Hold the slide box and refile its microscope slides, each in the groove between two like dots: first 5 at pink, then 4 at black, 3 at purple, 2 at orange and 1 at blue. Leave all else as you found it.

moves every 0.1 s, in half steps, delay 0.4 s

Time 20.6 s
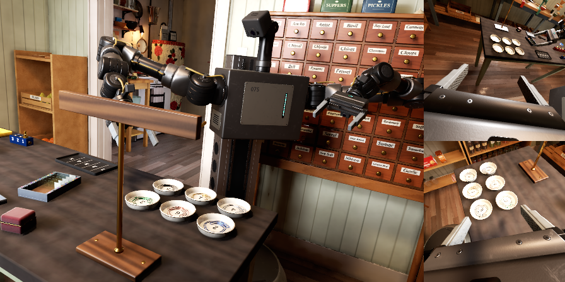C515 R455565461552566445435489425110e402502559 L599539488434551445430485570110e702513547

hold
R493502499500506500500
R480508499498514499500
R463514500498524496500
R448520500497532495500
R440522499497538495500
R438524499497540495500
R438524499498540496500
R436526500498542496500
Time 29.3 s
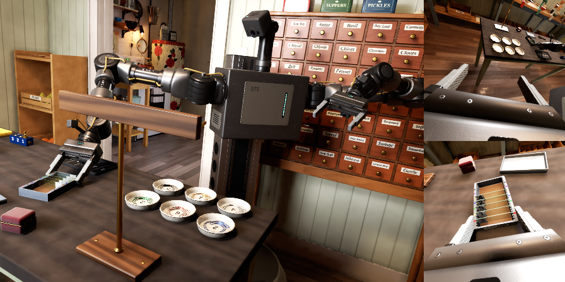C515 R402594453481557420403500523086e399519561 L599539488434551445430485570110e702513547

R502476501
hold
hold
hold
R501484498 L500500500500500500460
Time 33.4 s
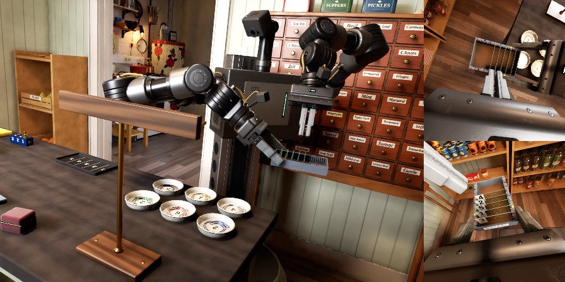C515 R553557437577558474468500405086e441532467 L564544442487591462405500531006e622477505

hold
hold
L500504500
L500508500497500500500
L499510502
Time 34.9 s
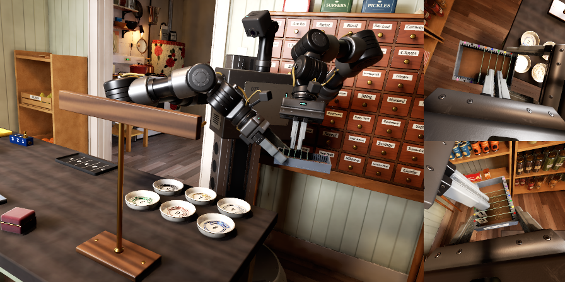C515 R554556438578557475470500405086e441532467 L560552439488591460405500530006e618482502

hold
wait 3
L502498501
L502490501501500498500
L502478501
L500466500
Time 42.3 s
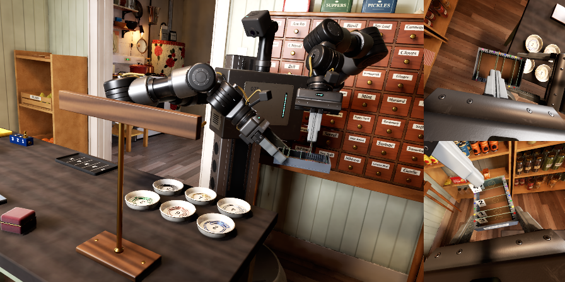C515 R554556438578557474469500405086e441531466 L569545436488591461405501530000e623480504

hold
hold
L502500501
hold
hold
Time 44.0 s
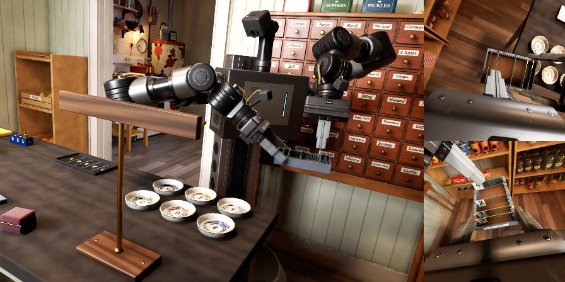C515 R554556438578557475469500405086e441531466 L574549435487590459405501530000e630482503

hold
L500508500504500498500
L498516499508500497500
L498518499
L498512499504500498508
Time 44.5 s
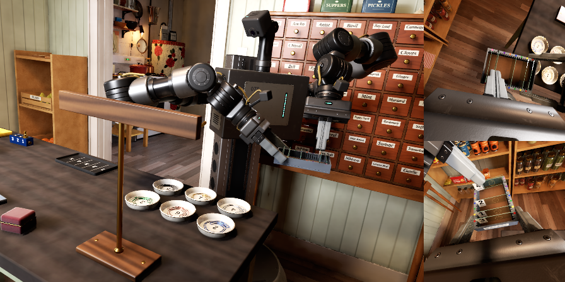C515 R554556438578557475469500405086e441531466 L574550435487590458405500530000e631482503

L500506500
hold
hold
L500498500
L500488500
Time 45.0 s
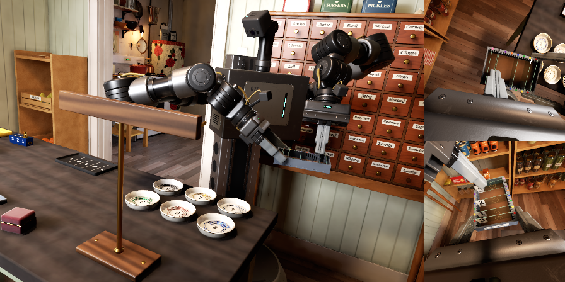C515 R554556438578557475469500405086e441531466 L574552435488592462405501530000e628484502

L499476502e496482510
L488476505496500502500e496480510
L474482509493500502500
L452494516
L433498519
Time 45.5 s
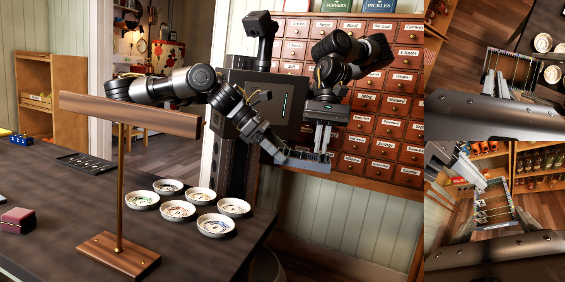C515 R554556438578557474469500405086e441531466 L574552435489592462405501530006e628484502

L421500524
L421500524
L436502522499500502500
L456506515
L478512507
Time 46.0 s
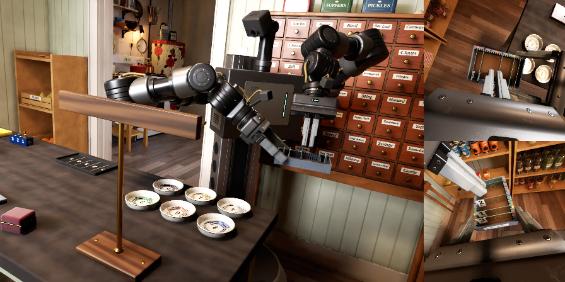C515 R554556438578558474469500405086e441531466 L564549438488591459405501530006e623481503

L492516503
L499518502
L500514500
L500508500
hold
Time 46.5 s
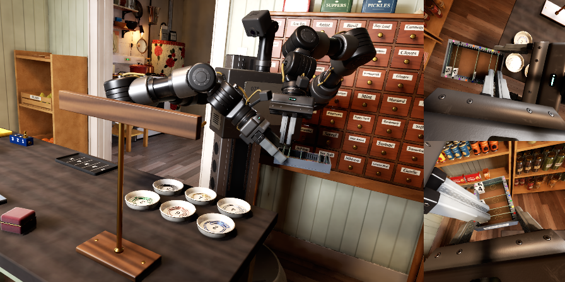C515 R554556438578557474469500405086e441531466 L553550441487590459405500530006e613481503

hold
L502500501500500500497
hold
hold
hold
L500498500
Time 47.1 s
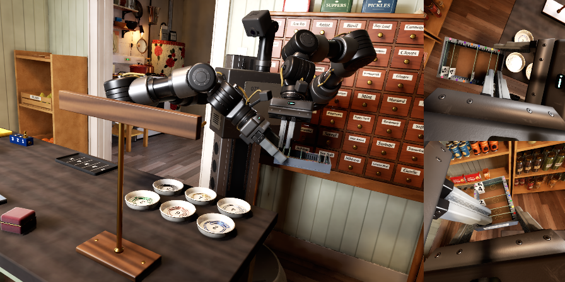C515 R554556438578557474469500405086e441531466 L553553441487590459405500530006e613483502

L500490500
L499478502
L499464502
L503460500
L517466496
L538478490497500500500
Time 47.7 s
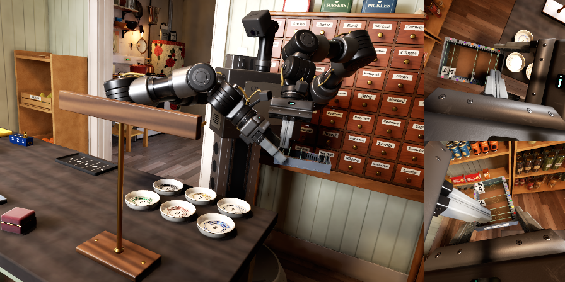C515 R554556438578557474469500405086e441531466 L553552441487590459405500530000e613482502

L564490481496500502500
L582496476493500502500
L579504479
L560506483
L532512491
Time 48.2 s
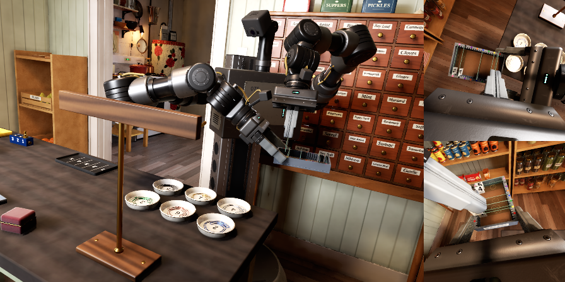C515 R554556438578557474469500405086e441531466 L555545441487590459405500530000e615479504

L512516495
L502514501
L502506501499500502500
hold
hold
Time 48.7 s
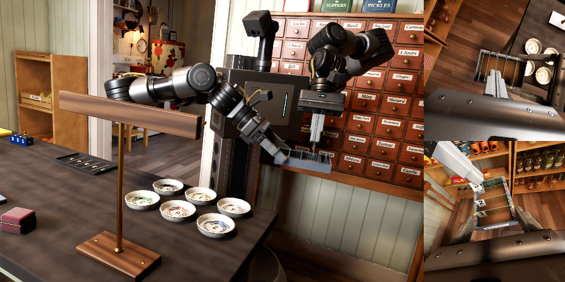C515 R554556438578557474469500405086e441531466 L570545436486589456405500530000e628480504

hold
L497502500
L500506500
L500508500
L502506501
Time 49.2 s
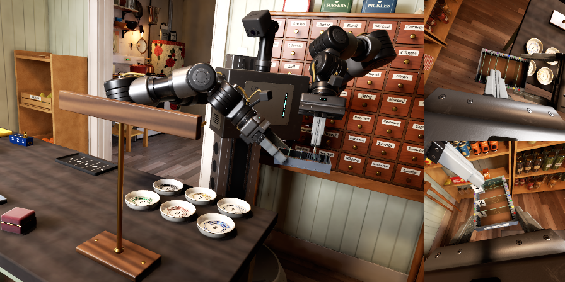C515 R554556438578557474469500405086e441531466 L571547436486588455405500530000e630481504

L500506503
L500506503
hold
hold
hold
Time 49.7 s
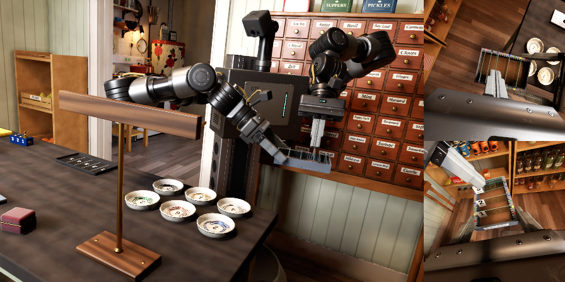C515 R554556438578557474469500405086e441531466 L571549436486588455405500530000e630482503

L500508500504500498500
L498516499508500497500
L498518499
L498514499504500498508
hold
hold
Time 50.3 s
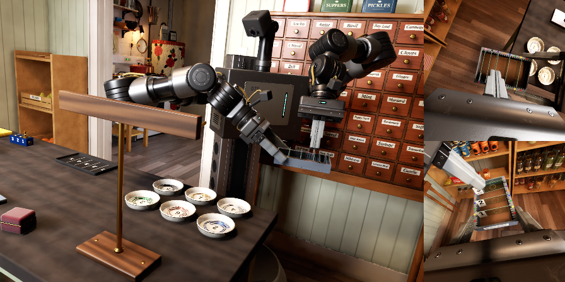C515 R554556438578557475469500405086e441531466 L571550436486588456405500531000e630482503

L502500501
L500498500
L500488500
L499476502
L488476505503500500500
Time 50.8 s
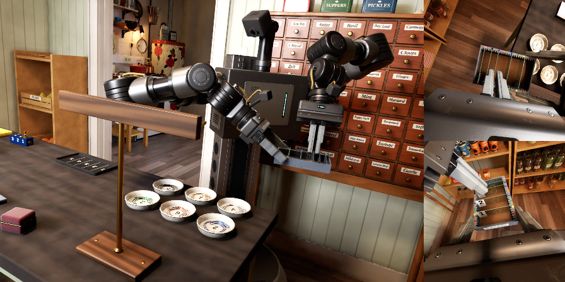C515 R554556438578557474469500405086e441531466 L570553436487590459405500531006e627484502

L474484509504500498500
L462496510
L462506510
L475514507
L490518505
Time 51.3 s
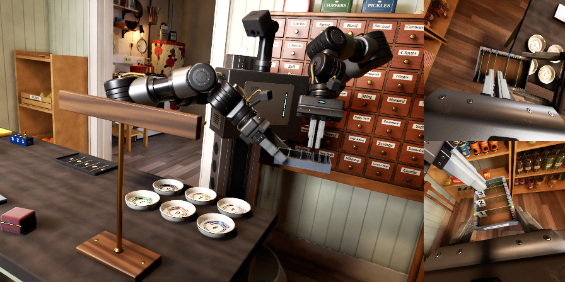C515 R554556438578557474469500405086e441531466 L569549436487591460405500530006e626482503

L500516503
L502514501
hold
hold
hold
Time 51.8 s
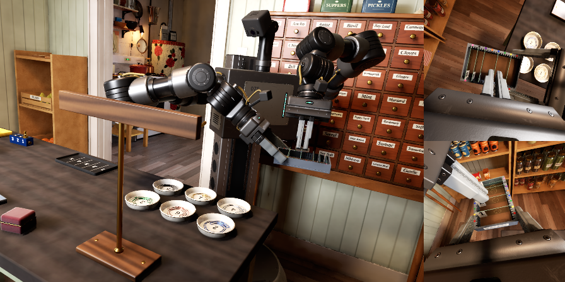C515 R554556438578557474469500405086e441531466 L563551438488591461405500530006e620482502

L500500500500500500497
hold
hold
hold
L502498501
L502488501
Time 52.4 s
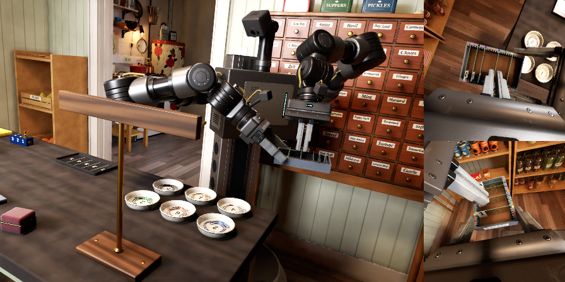C515 R554556438578557474469500405086e441531466 L563553438488591461405500531006e621483501

L502476501
L500464500
L502460501
L506468500
L513480498496500502500
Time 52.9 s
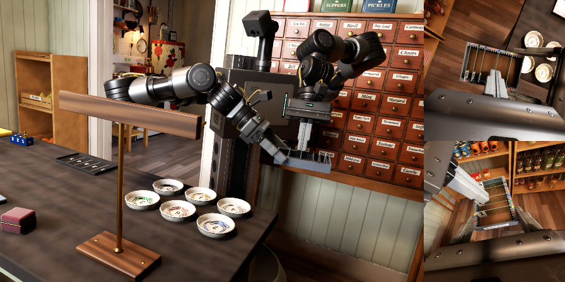C515 R554556438578557474469500405086e441531466 L563552438488591461405500531000e621483501

L518494494e522492508
L520504496493500502500
L514512499
L506516500
hold
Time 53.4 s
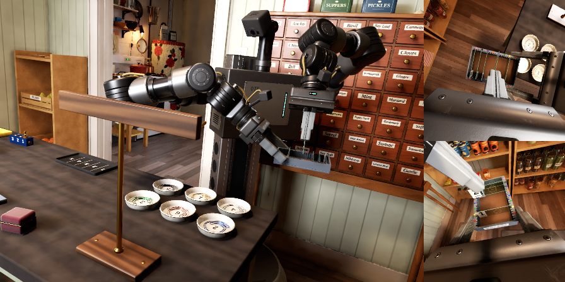C515 R554556438578557474469500405086e441531466 L565545438487591460405500531000e621479504

L500508500
hold
hold
L500498500
L500500500
